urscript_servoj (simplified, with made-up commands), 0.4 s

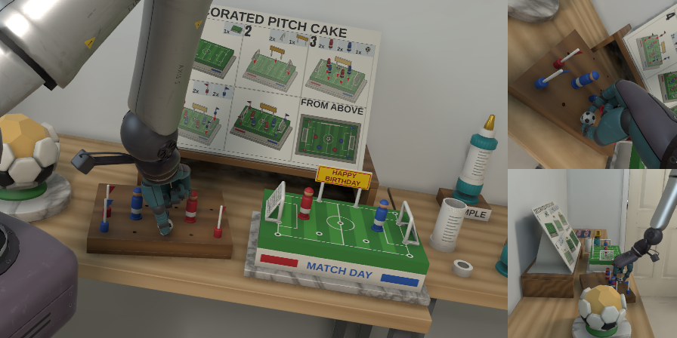R joints 31 45 27 124 4 -23 -55, 497 -16 52, 13 -22 -97, 88 48 1, 10, tips 15 29 124, 16 65 125, 6 44 69, -10 40 61, -21 39 55. Torso joints 715. Camera -269 -376 540, 88 25 -40, 34 -93 15
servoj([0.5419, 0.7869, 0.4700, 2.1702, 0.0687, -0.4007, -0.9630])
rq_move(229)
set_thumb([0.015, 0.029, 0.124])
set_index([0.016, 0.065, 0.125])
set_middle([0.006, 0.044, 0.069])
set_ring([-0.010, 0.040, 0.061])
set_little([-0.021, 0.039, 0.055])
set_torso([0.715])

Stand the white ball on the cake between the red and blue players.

servoj([0.5944, 0.6055, 0.5165, 2.1799, 0.0829, -0.2347, -0.9218])
rq_move(255)
set_thumb([0.016, 0.037, 0.123])
set_index([0.016, 0.058, 0.123])
set_middle([0.006, 0.045, 0.064])
set_ring([-0.010, 0.041, 0.059])
set_little([-0.021, 0.041, 0.053])
